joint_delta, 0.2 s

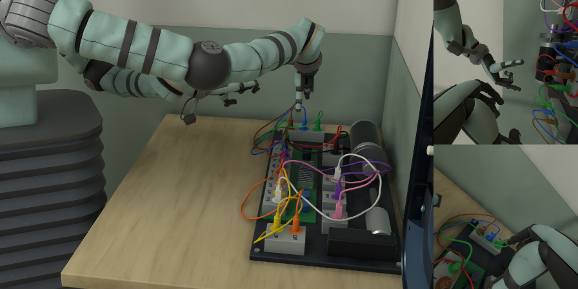R joints 66 35 -46 57 99 -70 -6, 635 -144 995, 0 0 -100, 65 76 0, 56, tips 13 -7 104, 13 86 105, 5 37 62. L joints 39 -2 -55 85 -23 -87 62, 517 -72 995, 72 37 -59, -69 47 -55, 29, tips 13 -11 91, 13 -68 91, 5 -36 62. Torso joints 330. Base. Camera -48 -1359 1484, 33 86 -40, 94 -35 1

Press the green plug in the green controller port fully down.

R500500500500500500500504t499497499i501502500m500500500 L500500500500500500501501t500501500i500500500m500500500 B500500500
